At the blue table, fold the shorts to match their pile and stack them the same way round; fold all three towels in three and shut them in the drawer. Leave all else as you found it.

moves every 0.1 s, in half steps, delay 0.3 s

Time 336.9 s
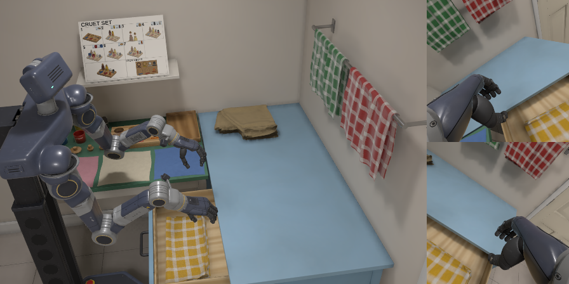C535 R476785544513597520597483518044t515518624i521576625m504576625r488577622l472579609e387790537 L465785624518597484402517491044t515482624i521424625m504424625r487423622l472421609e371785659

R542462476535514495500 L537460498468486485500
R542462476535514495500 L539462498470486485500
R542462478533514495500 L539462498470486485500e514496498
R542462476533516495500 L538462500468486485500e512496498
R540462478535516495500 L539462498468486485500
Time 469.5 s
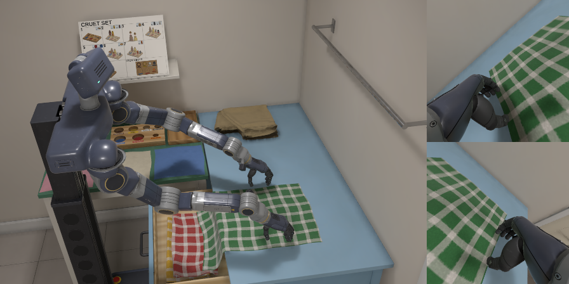C535 R545825555502600500598498517058t515510624i521583626m504584625r488584622l472586609e441776557 L535825635502600500401502490058t515489624i521416626m504417625r488416621l472414609e439757670

R500512498 L500512498
R496508499 L498508498
R496506499 L498504500
R496506499 L496504499
R498506500 L498506500m500499500
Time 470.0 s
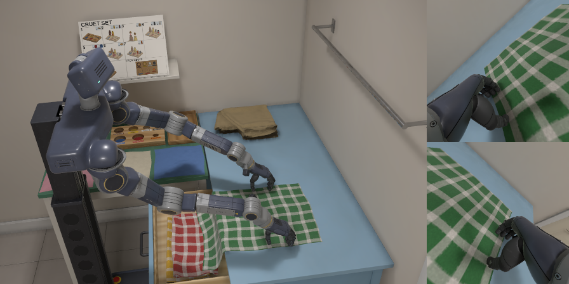C535 R547832555500600500598500517058t515510624i521583626m504584625r488584622l472586609e444775555 L537832635500600500400500490057t515489624i521416626m504417625r488416621l472414609e441758664

L498506500
hold
Ri500500499
hold
R496506499t500504500i500496499m500496500r500496500l500495500 Lt500495501i500504500m500503501r500504500l500505500
Rt500505500i500494500m500495500r500495500l500494500 Lt500494501i500505500m500504501r500505500
Rr500495500l500495500 Lm500505500r500505500l500505500
Rt501505500i500496500m500495500r500495500l500495500 Lt500496500i500505500m500505500r500505500l500505500
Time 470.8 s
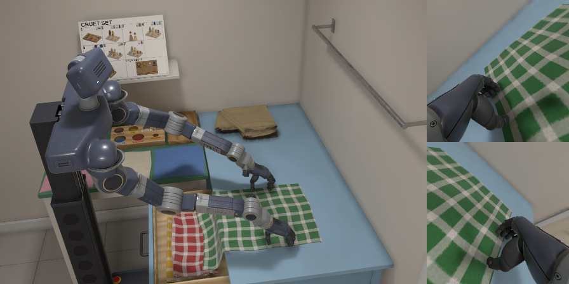C535 R547832555501600500598499517058t515510624i521583625m504583625r488584622l472586609e444775555 L537832635501600500401501490058t515490624i521417626m504417625r488416621l472414609e442759664

Ri500496500m500496500r500495500l500494500 Lt500496500i500505500m500505500r500505500l500505500
Rt500505500i500496500m500496500r500495500l500495500 Li500505500m500505500r500505500l500505500
Rt500505500i500496500m500496500r500495500l500495500 Lt500495500i500506500m500505501r500505500l500505500
Rt500505500i500496500m500496500r500495500l500495500 Li500506500m500505501r500505500l500505500
Rt500505500i500496500m500496500r500495500l500495500 Lt501494499i500506500m500505500r500505500l500505500
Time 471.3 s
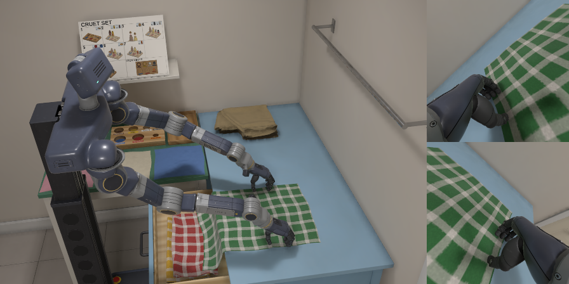C535 R546832555500600500598500517048t515513624i521576625m504577625r488576622l473577609e444775555 L537832635500600500400500490047t515486625i521423626m504424625r488424621l472423609e442758664

Rt501505500m500496501r500494500l500495500 Lt501494500i500506500m500505500r500505500l500505500
Rt501506500i500497501m500496501r500494500l500495500 Lt500494500i500506500m500505500r500505500l500505500
Ri500497500m500496500r500494500l500495500 Lt500495500i500506500m500505500r500505500l500505500
Rt500506500i500496500m500495500r500494500l500495500 Lt500494500i500506500m500505500r500505500l501505500
Rt500506500i500495500m500495500r500494500l500495500 Lt500493500i500506500m500505500r500505500l501505500
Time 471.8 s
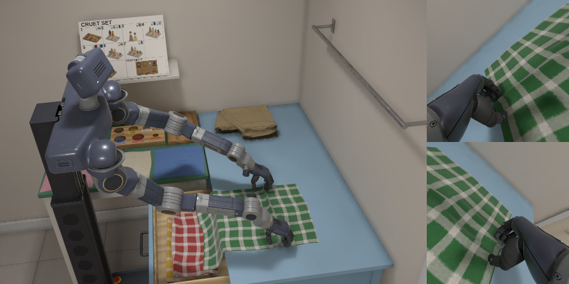C535 R546832556500600500598500517039t514517624i521570625m504571625r488568622l472569609e444775555 L537832635500600500400500490034t515480624i521431626m504431625r488432621l472431609e442758664

Rt500506500m500495500r500494500l500495500 Lt500493500i500506500m500505500r500505500l500505500
Rt500506500i500495500m500495500r500494500l500495500 Lt500493499i500507499m500505500r500505500l500505500
Rt500507500i500495500m500495500r500494500l500495500 Lt500493499i500507499m500505500r500505500l500505500
Rt500507500i500495500m500495500r500494500l500495500 Lt500493500i500507500m500505500r500505500l500505500
Rt501507500i500495500m500495500r500494500l500495500 Li500506500m500505500r500505500l500505500
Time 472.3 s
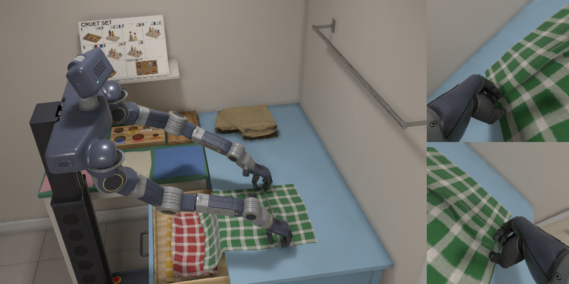C535 R546832556500600500598500517026t515523625i521564625m504564625r488558622l472561609e444775555 L537832635500600500400500490018t515473625i521440626m504439625r488440622l473439609e442758664

Rt501508500i500495500m500495500r500494499l500495500 Lt500494500i500507499m500505500r500505500l500505500
Rt501508500i500494500m500495500l500495500 Lt500492499i500508498m500505500r500505500l500505500
Rt500508499i500494500m500495500 Lt500496499m500506500r500505500l500505500
Rt500504499i500494499m500494500 Lt500497499m500506499r500504500
Ri500493498m500494500l501499500 Lt501482494i499510496m501504497
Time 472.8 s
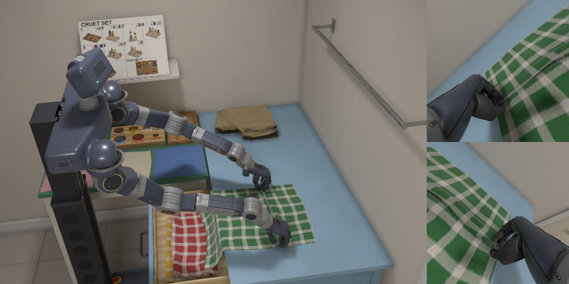C535 R546832555500600500598500517012t515530625i521556626m504557625r487549622l472553609e444775555 L537832634500600500400500490005t515467625i521447626m504447626r488448622l472447609e442758664

Rm500494499 Lt503467487i498517493m501507496
Rt502513497i500494498m500498499 Lt504458479i497522489m501509494
Rt503528491i499488495m501496497
Rt506539482i498480491m501493495 Lm502510494
Rt506540480i497478490m501490494 Li497523488
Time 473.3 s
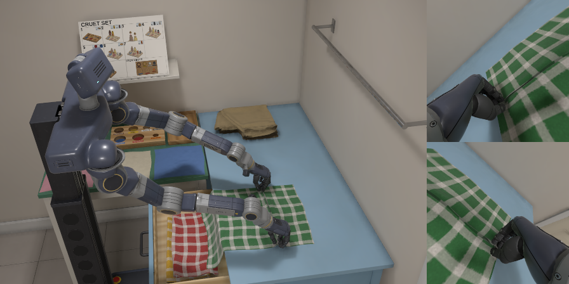C535 R547832556501600500598499517004t514531625i521551626m504550626r487547621l473549609e444775555 L537832634500600500400500490000t516464625i521449626m504449625r488453622l472451609e442758664

Ri497478489
Rt507539480i498478489m501488494 Lm499511494
hold
hold
hold
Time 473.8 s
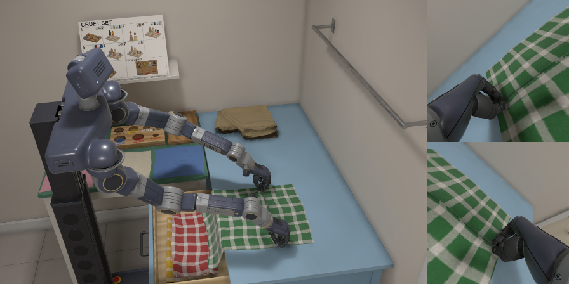C535 R547832556501600500598499517000t512536625i521550625m504552626r487547621l473549609e444775555 L537832635500600500400500490000t517463625i522449626m507449625r488453622l472451609e442758664

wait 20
R496504497 L496500501500500500500
R494496497 L496492501e499494508
R496484497500498498500e497498508 L496482501500500498500e498490512
R496472497501498496500 L496472499501500496500i496524488
R496466499 L494468499501502496500
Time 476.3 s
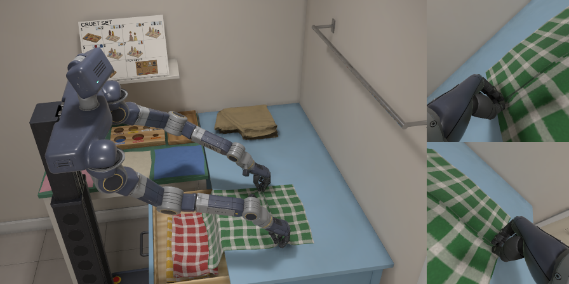C535 R547832556500600500598499517000t513537625i521550626m504552626r487547621l473549609e444775555 L537832634500600500400500490000t517463625i522449626m505449625r488453622l472451609e442758664

R496468499500498498500 L494468499
R498474500501498496500 L498474500500502498500
R498484500 L498484500
R498492500 L498492500
L498496500
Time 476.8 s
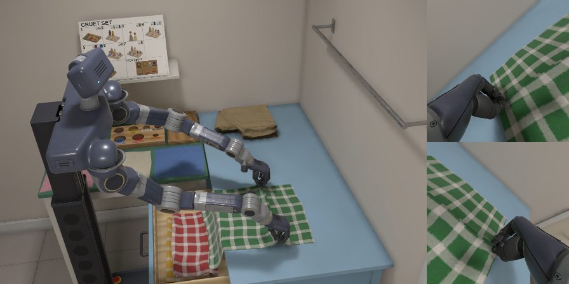C535 R546825555502600501598498519000t513537625i521550626m504552626r487547621l473549609e443775557 L536825635502600500400502491000t517462625i522448626m505449625r488453622l472451609e440757668

hold
hold
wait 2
R496480497500500498500 L496480499501500496500
R496458499501498496500 L494458499501502494500
R492440501501496494500 L492438501501504494500e494480525
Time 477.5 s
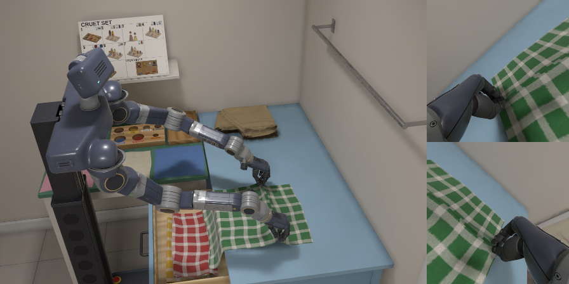C535 R546823556503600501598496519000t513537625i521550626m504552626r487547621l473549609e442775557 L536823635503600500400503492000t517462625i522448626m505449625r488453622l472451609e440756669

R490428500503496492500 L490426498499504492500e493476529
R490422498504494490500 L488422498499504492500e492478527
R488420496502494490500 L486422498501504492500e490478525
R486422498501496492500 L484422498502506490500e490478525
R484422498503496492500 L482422497501506492500e490478525
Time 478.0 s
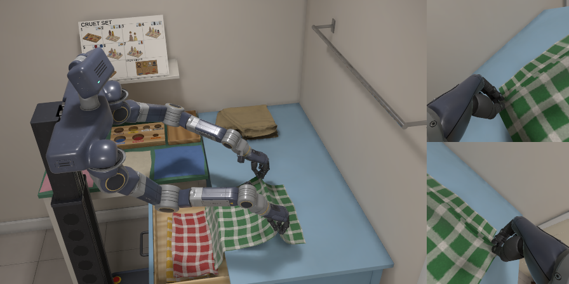C535 R545811556508600502597492521000t513537625i521550626m504552626r487547621l473549609e441775559 L535811635509600500401509494000t517462625i522448626m505449625r488453622l472451609e438753675

R483422495503496492500 L480422497499504492500e490476523
R483424495503496492500 L479422495499504492500e490474523
R480424497503494492500 L478424497501504492500
R478424497503494492500 L476424496501504492500
R479422495503496492500e514480514 L476422496499504492500
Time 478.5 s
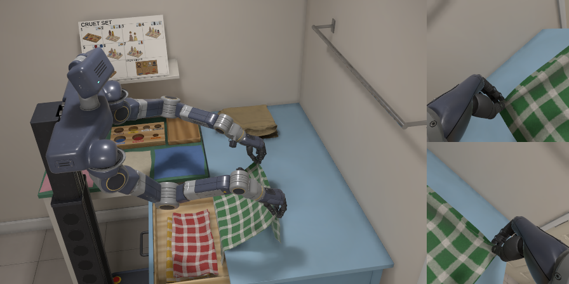C535 R542789555516599504595483525000t513537625i521550626m504552626r487547621l473549609e441774561 L532789634517599500401517498000t517462624i522448626m505449625r488453622l472451609e434747682

R481422495501496492500e516476517 L478424497499504492500
R478424497501496492500 L478424497499504492500
R478424497503498494500 L476424496501504494500e496464515
R479424495503498494500 L476422496501504494500e496460515
R477424494503496492500 L476422496499502492500
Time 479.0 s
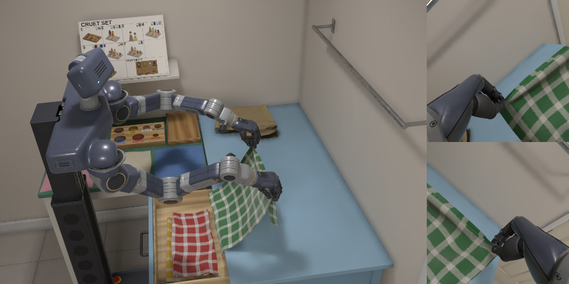C535 R537768555524597507592475529000t513537625i521550626m504552626r487547621l473549609e444769564 L526768634525597499403525502000t517462624i522448626m505449625r488453622l472451609e431740688

R475424494503496492500 L474424496499502492500
R474424496503498494500 L474424496501504494500
R474424496503498494500 L474424496501504494500e494464511
R475428494503498494500 L474428496499502492500e492464511
R479442495503498494500 L480442497
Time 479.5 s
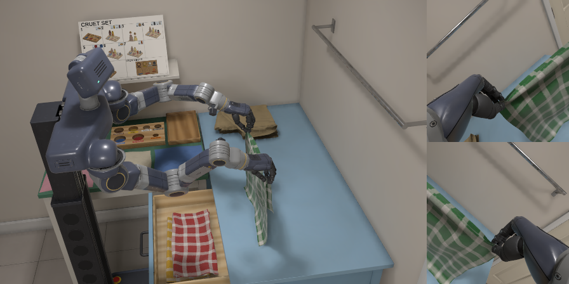C535 R532747554531595510590468530000t513537625i521551626m504552626r487547621l473549609e449762566 L520747633532595498405532504000t517462624i522448626m505449625r488453622l472451609e429732692

R485460496501498496500 L486460498501502496500
R492480497500498498500 L492480497500502498500
hold
L498498498
hold
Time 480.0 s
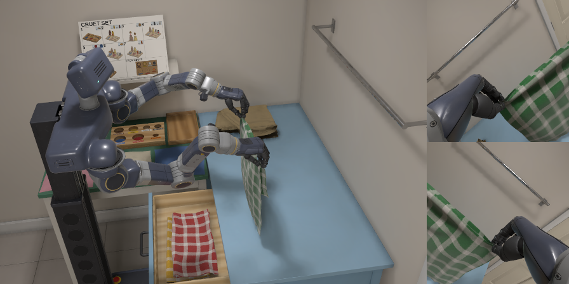C535 R526730554535593513587463531000t513537625i521551626m504552626r487547621l473549609e455753568 L515730633537593497407537507000t517462624i522448626m505449625r488453622l472451609e428724694

hold
hold
R496498497
hold
R496498497
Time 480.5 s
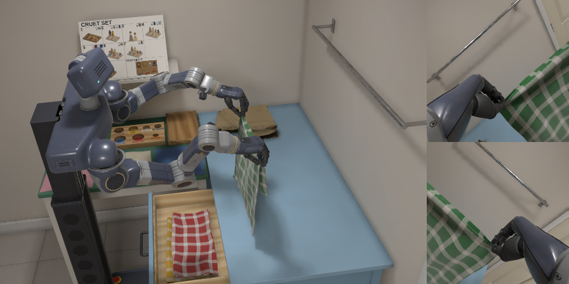C535 R526729554535593513587462532000t513537625i521551626m504552626r487547621l473549609e455753568 L515729633537593497407537507000t517462624i522448626m505449625r488453622l472451609e428723694

hold
hold
hold
hold
hold
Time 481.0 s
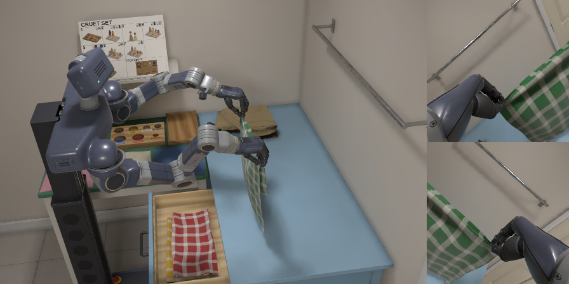C535 R526729554535593513587462532000t513537625i521551626m504552626r487547621l473549609e455753568 L515729633537593497407537507000t517462624i522448626m505449625r488453622l472451609e428723694

B499500500
B492500500
B478500500
B463500499
B452500499
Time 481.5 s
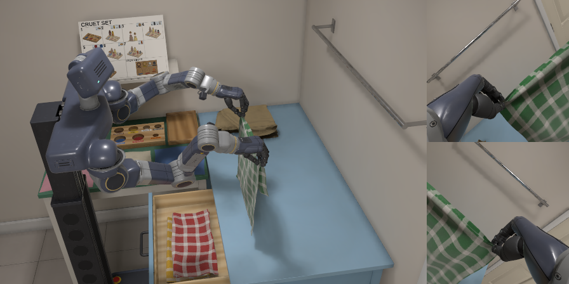C535 R526729554535593513587462532000t513537625i521551626m504552626r487547621l473549609e455753568 L515729633537593497407537507000t517462624i522448626m505449625r488453622l472451609e428723694

B446500499
B444500499
B447501499
B455501499
B467500499
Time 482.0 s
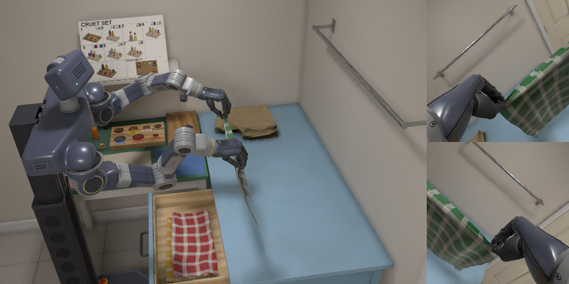C535 R501728549536592513587462531000t513537625i521551626m504552626r487547621l473549609e428753564 L490728629538593497408538507000t517462624i522448626m505449625r488453622l472451609e401723690

B481500499
hold
hold
hold
hold
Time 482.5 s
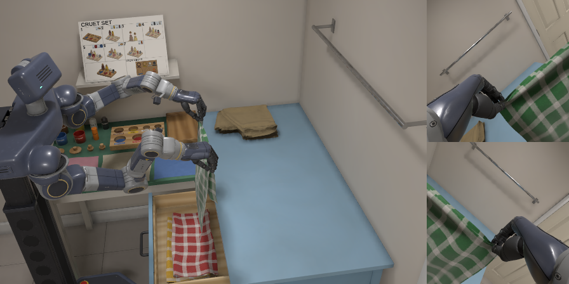C535 R482729547536593513587462531000t513537625i521551626m504552626r487547621l473549609e413753561 L472729626538593497408538507000t517462624i522448626m505449625r488453622l472451609e387723688

hold
hold
hold
hold
hold
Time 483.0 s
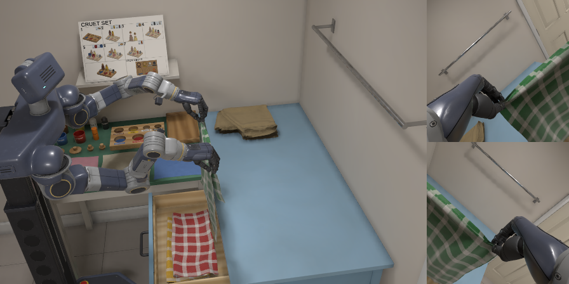C535 R484730547535593513587463531000t513537625i521551626m504552626r487547621l473549609e413753561 L473729626537593497408537508000t517462624i522448626m505449625r488453622l472451609e387723688

hold
hold
hold
hold
hold
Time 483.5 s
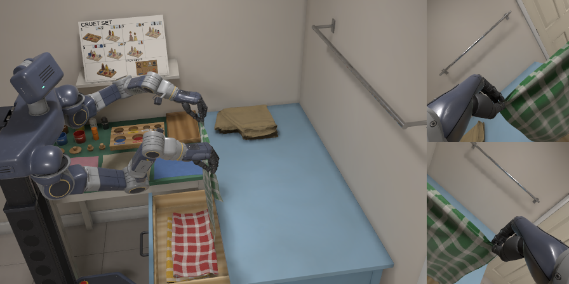C535 R484729547535593513587463531000t513537625i521551626m504552626r487547621l473549609e413753561 L473729626537593497408537507000t517462624i522448626m505449625r488453622l472451609e387723688

hold
hold
hold
hold
hold
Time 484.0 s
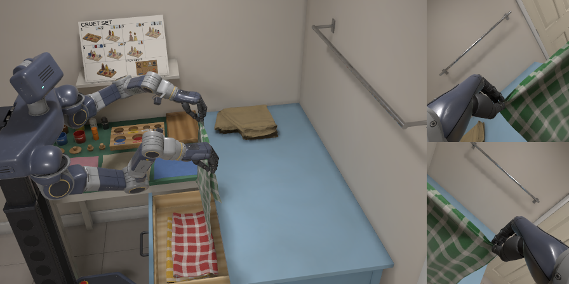C535 R484729547535593513587462531000t513537625i521551626m504552626r487547621l473549609e413753561 L473729626537593497408537507000t517462624i522448626m505449625r488453622l472451609e387723688

hold
hold
hold
hold
hold
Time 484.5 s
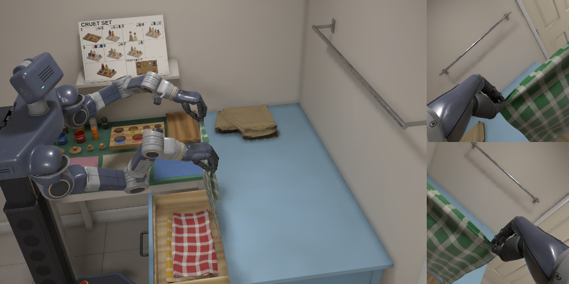C535 R484729547535593513587462531000t513537625i521551626m504552626r487547621l473549609e413753561 L473729626537593497408537507000t517462624i522448626m505449625r488453622l472451609e387723688

hold
hold
hold
hold
hold
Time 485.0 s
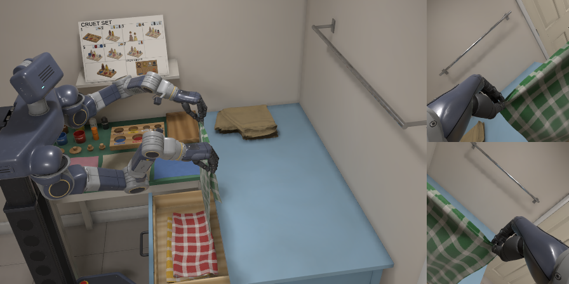C535 R484729547535593513587462531000t513537625i521551626m504552626r487547621l473549609e413753561 L473729626537593497408537507000t517462624i522448626m505449625r488453622l472451609e387723688

hold
hold
hold
hold
hold
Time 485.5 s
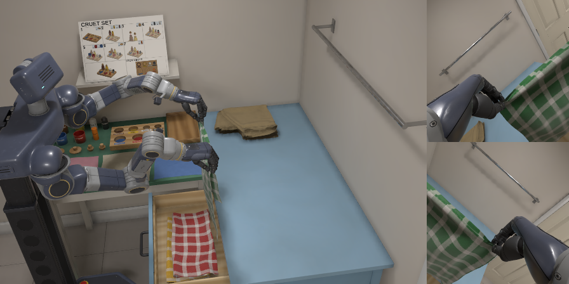C535 R484729547535593513587462531000t513537625i521551626m504552626r487547621l473549609e413753561 L473729626537593497408537507000t517462624i522448626m505449625r488453622l472451609e387723688

hold
hold
hold
hold
hold
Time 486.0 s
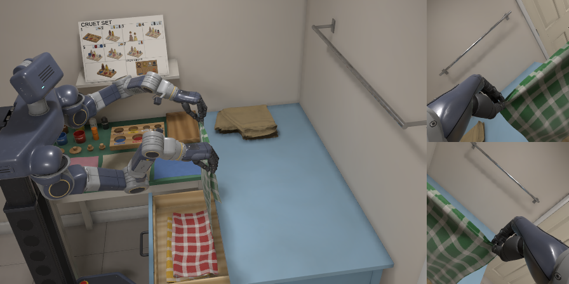C535 R484729547535593513587462531000t513537625i521551626m504552626r487547621l473549609e413753561 L473729626537593497408537507000t517462624i522448626m505449625r488453622l472451609e387723688

hold
hold
hold
hold
hold
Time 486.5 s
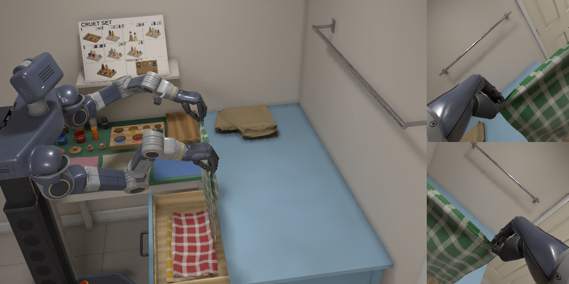C535 R484729547535593513587462531000t513537625i521551626m504552626r487547621l473549609e413753561 L473729626537593497408537507000t517462624i522448626m505449625r488453622l472451609e387723688

hold
hold
hold
R498510498 L496510497
R499524496500498500500 L494522497500498500500
R498534498 L494534497
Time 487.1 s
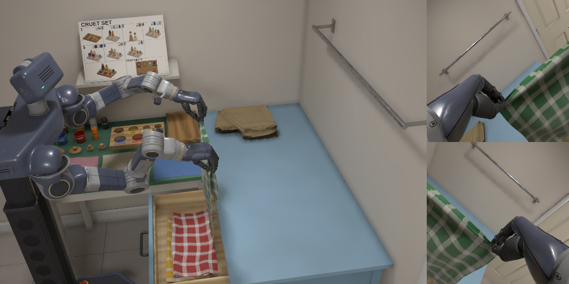C535 R484729547535593513587462531000t513537625i521551626m504552626r487547621l473549609e413753561 L473729626537593497408537507000t517462624i522448626m505449625r488453622l472451609e387723688

R498540498500500502500 L496542497
R496546497 L496546497502500502500
R496548497500500502500 L496546497e491520503
R496548497500500502500 L496548497500500502500
R496548497500500502500 L498548498499500504500
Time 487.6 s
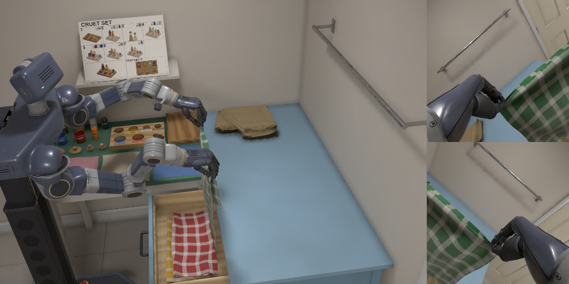C535 R484736547535593513587463532000t513537625i521551626m504552626r487547621l473549609e410758561 L473737626537593497407537507000t517462624i522448626m505449625r488453622l472451609e385728688

R498548498497500504500 L498546500501500504500
R500544500497500506500 L500542500501500504500
R498542500497500506500e484514500 L498540498501500506500
R498540498499500506500 L498540498501500508500
R498540498499500508500 L498540498501500506500e501512496
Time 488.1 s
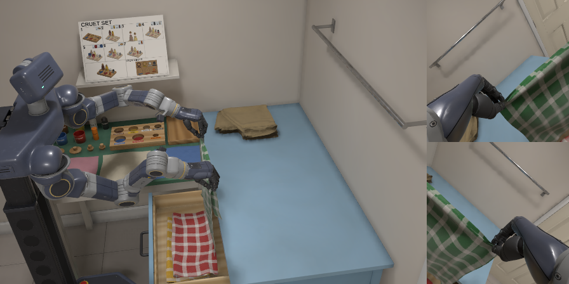C535 R483750546532594512588466532000t513537625i521551626m504552626r487547621l473549609e403767559 L472750626534594498406534507000t517462624i522448626m505449625r488453622l472451609e383735688

R496538497497500506500 L496540497501500506500e498510498
R490536496497500504500 L492536499501500506500e496512499
R485534496499500504500 L486532498499500504500e492516499
R478532497499498506500 L477532494499502504500
R470530495497498506500 L469530493501502506500
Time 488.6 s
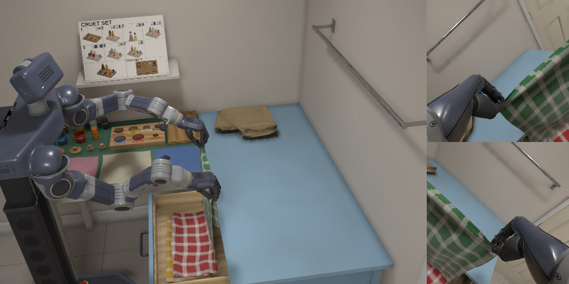C535 R483762547526596509590472533000t513537625i521551626m504552626r487547621l473549609e398772558 L472762625528596498404528507000t517462624i522448626m505449625r488453622l472451609e383739687

R463530492497498506500 L462530494501502508500
R459532492497498508500 L459530494501502508500
R457534493499498506500 L457534491501502506500
R455536493499498504500 L455538493501500504500e475518504
R455538491497498506500 L455538491501500506500
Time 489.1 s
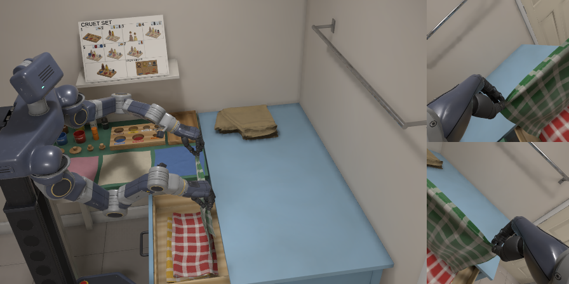C535 R477771546522597508591477534000t513537625i521551626m504552626r487547621l473549609e392778555 L466771625522597498403523508000t517462624i522448626m505449625r488453622l472451609e379744687

R457542491497498508500 L457540491501502506500
R459546494499498508500 L459544494501504508500
R459548492499498508500 L459546494501504508500
R459548492497496508500 L459548492501504508500e476516500
R461548492497496508500 L461548492501502508500e476514500
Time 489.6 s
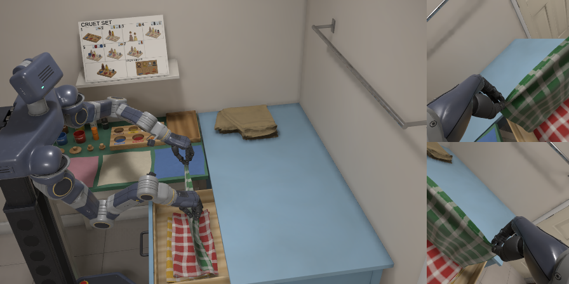C535 R465782544516599506592483536000t513537625i521551626m504552626r487547621l473549609e380786549 L454782623517599498402517509000t517462624i522448626m505449625r488453622l472451609e372750688

R460548494497496508500e449516453 L460548494503502509500e476516498
R459548494497496508500e448516443 L459548494503504509500e474516498
R459548494497496506500e448514429 L459548494501504506500e474514500
R459548492497498506500e450508419 L461546492501504506500
R461546492499498508500e455500414 L460546494501504508500
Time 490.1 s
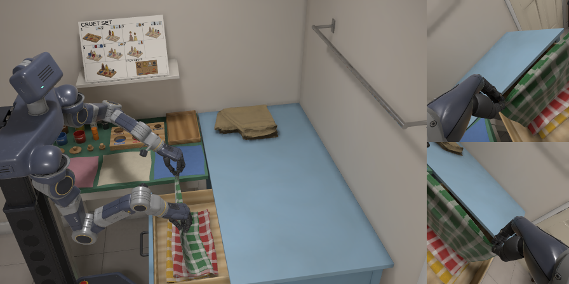C535 R454796542509600504591490539000t513537625i521551626m504552626r487547621l473549609e365792537 L442796621509600499401509512000t517462624i522448626m505449625r488453622l472451609e364755688

R462544494499496508500e463492413 L462544494501502508500
R465544492497498506500e465488424 L464542494501502506500
R466540495497496506500e472486435 L466540495503504507500
R470534495e477486450 L472532496501502506500
R478526497499498504500e483490465 L478524497501502504500
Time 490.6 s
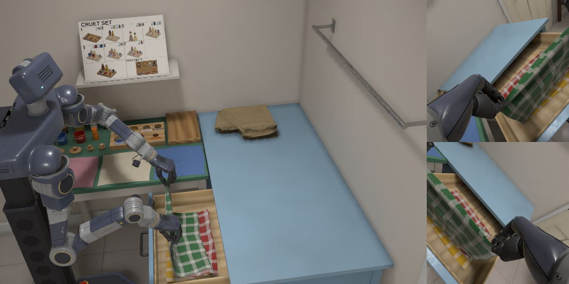C535 R442810541502600501591498542000t513537625i521551626m504552626r487547621l473549609e349792510 L431810620502600500401502516000t517462624i522448626m505449625r488453622l472451609e355759688

R486514498e492494485 L486514498
hold
hold
hold
hold
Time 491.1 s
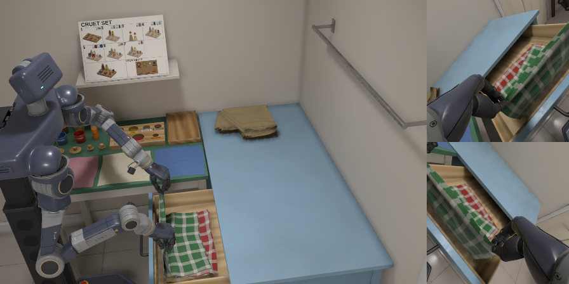C535 R436817540498600500590502544000t513537625i521551626m504552626r487547621l473549609e345790501 L425817619498600501402498518000t517462624i522448626m505449625r488453622l472451609e353761687

hold
R500498500
hold
hold
hold
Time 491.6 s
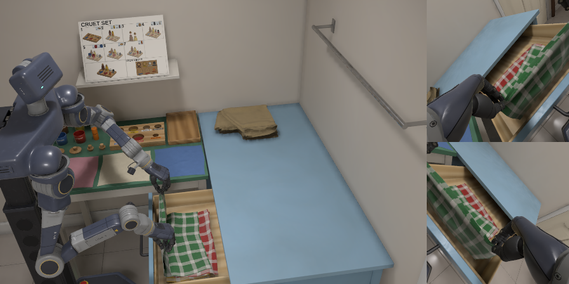C535 R436817540498600500590502544000t513537625i521551626m504552626r487547621l473549609e345790501 L425817619498600501402498518000t517462624i522448626m505449625r488453622l472451609e353761687

hold
hold
hold
hold
hold
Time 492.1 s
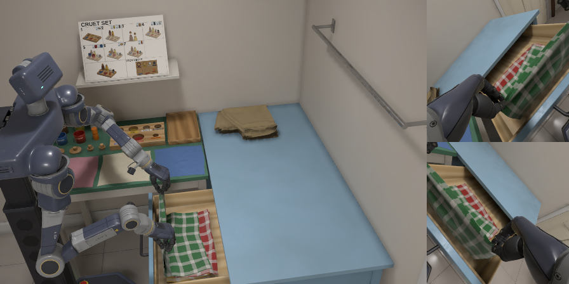C535 R436817540498600500590502544000t513537625i521551626m504552626r487547621l473549609e346790502 L425817619498600501402498518000t517462624i522448626m505449625r488453622l472451609e353761687

hold
R502510500497502506500 L502510502501498506500
R507522505495504509500 L507522505502496510500
R517530507495506509500 L517530507502494510500
R525534506495506509500 L525534506500492510500
R534540505497506506500 L536538506499492506500
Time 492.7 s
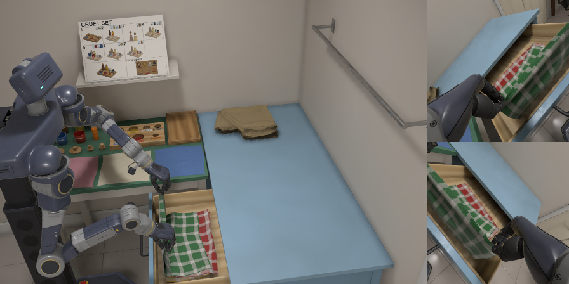C535 R436818540497600499590504543000t513537625i521551626m504552626r487547621l473549609e347790503 L425818619496600501402496517000t517462624i522448626m505449625r488453622l472451609e354761687

R540542506500508500500 L541542506500492500500
R546544505500510498500 L546546505500490498500
R550546506500512500500 L550546506500490498500
R554548506500512500500 L553548508502490500500
R556548507500510498500 L555548509500490500500e539514472
